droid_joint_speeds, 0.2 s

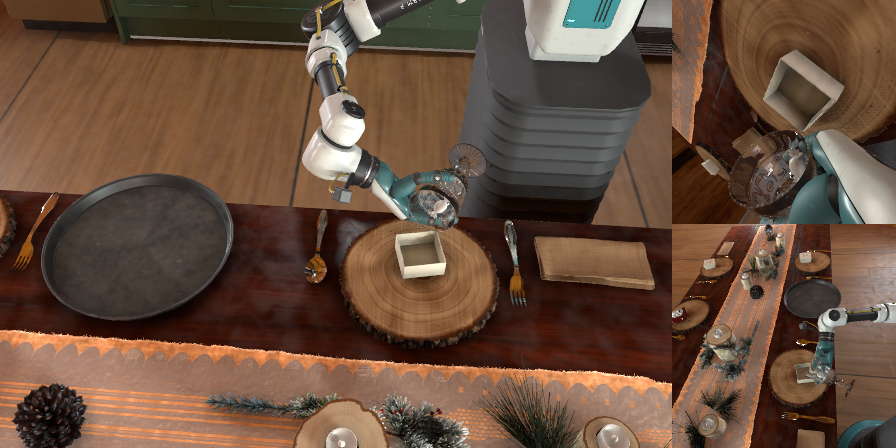R joints 5 64 106 126 -77 91, 399 -249 129, -7 98 18, 17 19 -97, 66, tips 15 12 125, 20 100 126, 4 87 126, -12 90 122, -27 92 108. Torso joints 254. Camera 1179 -374 932, -65 -6 -75, -8 100 -1

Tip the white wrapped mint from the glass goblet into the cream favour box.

[0.19, -0.18, -0.18, 0.01, -0.34, 0.37, 0.46, 0.000, 0.000, 0.000, 0.000, 0.000, 0.000, 0.000, 0.000, 0.000, 0.000, -0.020, 0.000, 0.000, 0.000, 0.000, 0.000]
